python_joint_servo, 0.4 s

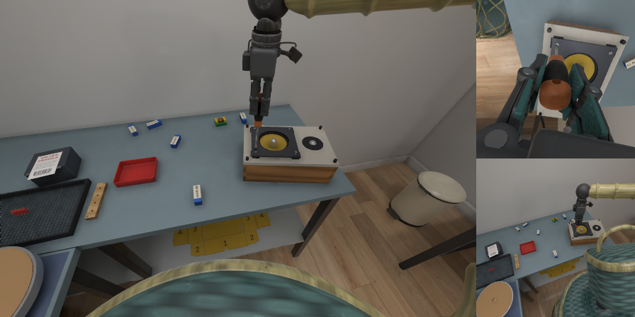R joints 132 32 71 112 -55 -83 -12, 600 -29 298, -1 0 -100, 99 -12 -1, 31. Torso joints 518. Base. Head 3 46. Camera 131 3 568, 69 4 -72, 6 -100 0
arm.servo_j([2.309, 0.567, 1.236, 1.947, -0.958, -1.456, -0.209])
arm.gripper.move(0.031)
torso.move(0.518)
base.move(0.000, 0.000, 0.000)
head.move(0.058, 0.802)

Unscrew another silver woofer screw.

arm.servo_j([2.439, 0.519, 1.076, 1.947, -0.865, -1.354, 0.566])
arm.gripper.move(0.021)
